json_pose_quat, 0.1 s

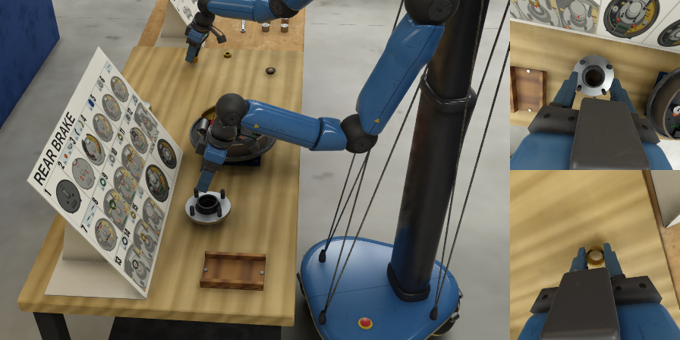R 538 -654 895, 30 -17 -94, -49 -87 0, 33. L 585 158 995, 33 -9 -94, -26 -97 0, 62. Base. Camera 677 1421 2038, -13 -77 -63, -98 18 -1
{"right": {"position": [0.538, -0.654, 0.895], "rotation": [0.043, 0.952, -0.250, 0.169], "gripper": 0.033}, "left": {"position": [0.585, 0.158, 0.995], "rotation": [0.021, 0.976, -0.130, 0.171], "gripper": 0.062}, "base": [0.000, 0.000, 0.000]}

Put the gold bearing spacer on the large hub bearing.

{"right": {"position": [0.533, -0.622, 0.918], "rotation": [0.040, 0.956, -0.235, 0.169], "gripper": 0.000}}
